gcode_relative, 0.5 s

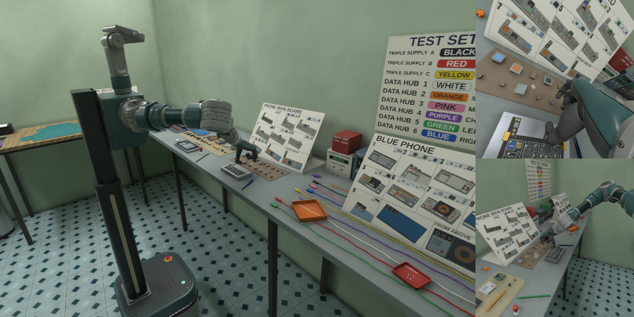R 503 -240 46, 4 1 -100, 97 -23 4, 36, tips 15 12 113, 15 83 117, 6 43 74, -10 40 66, -22 39 59. Base. Camera -192 -1189 565, 51 76 -39, 82 -58 -5

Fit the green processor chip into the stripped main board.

G91 G1 X49.3 Y-40.9 Z-4.2 A0.0 B0.0 C0.0 S14.0
M100 (thumb) 1.4 9.9 -0.9
M100 (index) 2.1 -8.2 -1.9
